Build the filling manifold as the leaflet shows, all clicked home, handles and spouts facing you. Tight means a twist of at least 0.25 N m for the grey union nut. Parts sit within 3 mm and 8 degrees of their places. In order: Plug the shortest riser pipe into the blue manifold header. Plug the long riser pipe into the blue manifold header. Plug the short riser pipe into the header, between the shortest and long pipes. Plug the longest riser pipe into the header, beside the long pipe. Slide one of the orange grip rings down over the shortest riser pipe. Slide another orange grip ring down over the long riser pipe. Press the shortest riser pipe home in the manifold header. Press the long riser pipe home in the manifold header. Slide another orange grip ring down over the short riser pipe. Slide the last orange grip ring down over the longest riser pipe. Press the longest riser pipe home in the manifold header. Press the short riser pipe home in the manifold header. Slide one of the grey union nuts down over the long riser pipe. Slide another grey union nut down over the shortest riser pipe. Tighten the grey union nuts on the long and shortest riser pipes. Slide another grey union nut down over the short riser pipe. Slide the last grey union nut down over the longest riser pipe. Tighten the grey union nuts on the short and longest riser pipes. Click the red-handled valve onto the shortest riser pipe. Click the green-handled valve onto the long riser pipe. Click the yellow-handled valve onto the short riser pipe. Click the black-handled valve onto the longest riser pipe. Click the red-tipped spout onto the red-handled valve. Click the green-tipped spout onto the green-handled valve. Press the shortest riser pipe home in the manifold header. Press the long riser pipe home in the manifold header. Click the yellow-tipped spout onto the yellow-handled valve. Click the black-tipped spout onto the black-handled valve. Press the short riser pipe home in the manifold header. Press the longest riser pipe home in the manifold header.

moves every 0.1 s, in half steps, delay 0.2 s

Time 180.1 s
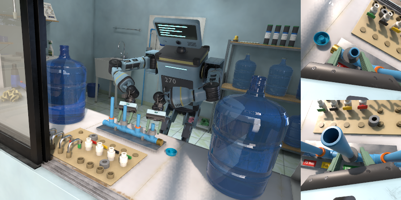C516 R470627552491575434401499513055e437556648 L513626527491575434401500513055e592564551

R499500498500558500460 L496500497498558501460e562480472
R493498499500586500490 L497500499500584500490
R491498500500596500490e556536433 L497498499501596502490e606468470
R494498501500600500490e571526420 L498498501501600502490
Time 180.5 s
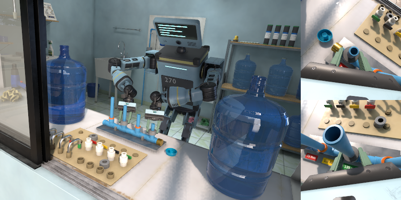C516 R471627552490575434401500516045e437556648 L513626527490574434401500516045e592563551

R495498503498594501500 L501498502499592503500
R495498503498578501500 L501498502499576503500e554462492
R496498502499544503510 L503498501501544502510
R497498499499490503500 L505498497501490502500
